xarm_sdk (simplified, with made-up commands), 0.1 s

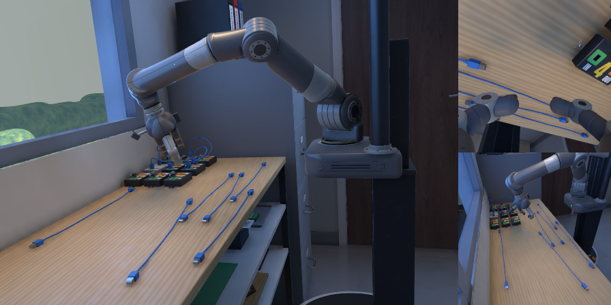R 579 199 118, -23 -22 -95, 51 -86 7, 38, tips 0 -32 158, 30 125 157, 0 29 160, -30 124 158. Base. Camera -11 1330 378, 33 -92 -19, -94 -32 -9
arm.set_servo_cartesian([579.5, 199.4, 118.0, 175.6, 18.2, 29.6])
arm.set_gripper_position(211)
arm.move_thumb(0.0, -31.7, 157.8)
arm.move_index(30.3, 124.8, 156.9)
arm.move_middle(0.0, 29.5, 160.4)
arm.move_ring(-30.3, 123.7, 158.0)
base.move(0.0, 0.0, 0.0)

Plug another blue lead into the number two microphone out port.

arm.set_servo_cartesian([551.5, 234.0, 114.4, 176.0, 19.1, 52.7])
arm.set_gripper_position(209)
arm.move_thumb(0.0, -31.8, 157.6)
arm.move_index(30.3, 125.2, 156.4)
arm.move_middle(0.0, 29.8, 160.5)
arm.move_ring(-30.3, 125.9, 156.4)
base.move(0.1, 0.0, 0.0)
